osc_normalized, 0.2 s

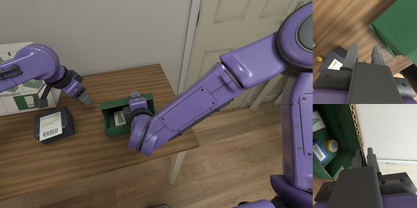R 499 -18 185, 95 4 -30, 30 2 95, 14. L 558 173 161, 27 -15 -95, -73 -68 -10, 36. Base. Camera 126 -16 572, 64 -13 -76, -21 -98 0

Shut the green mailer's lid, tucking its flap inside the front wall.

[-0.004, 0.001, -0.007, 0.003, -0.018, 0.007, 0.74, 0.204, -0.173, -0.101, -0.003, 0.077, -0.388, 0.24, 0.000, 0.000, 0.000]
